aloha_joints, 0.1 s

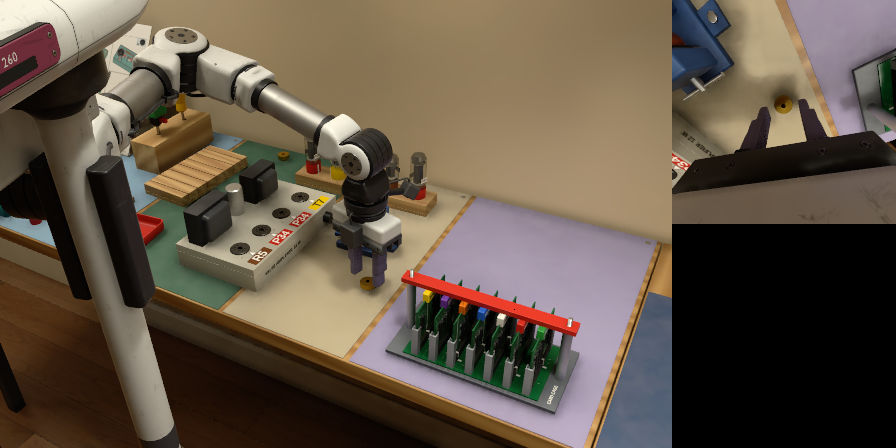R joints -5 95 104 117 92 76 -82, 508 -342 34, 1 0 -100, -50 -87 -1, 40. Torso joints 645. Base. Camera -398 -576 751, 80 25 -55, 27 -96 -4
[-0.079, 1.656, 1.809, 2.034, 1.610, 1.326, -1.428, 0.37, 0.645, 0.000, 0.000, 0.000]

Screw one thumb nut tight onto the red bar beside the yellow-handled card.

[-0.073, 1.637, 1.839, 2.026, 1.641, 1.307, -1.432, 0.37, 0.646, 0.000, 0.000, 0.000]
